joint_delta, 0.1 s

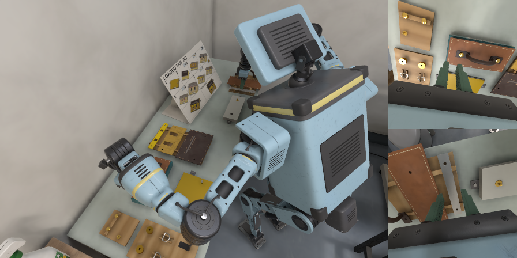R joints 140 29 -118 93 -74 72 21, 546 -157 55, 0 0 -100, -60 80 0, 38. L joints 114 116 -73 103 96 -101 24, 241 653 140, -1 -1 -100, 58 -81 1, 17. Torso joints 354. Base. Camera -219 667 877, 58 -34 -74, -55 -83 -4

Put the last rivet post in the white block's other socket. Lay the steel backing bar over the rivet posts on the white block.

R500499500499500500500500 L462511518389490507379500 B500500500
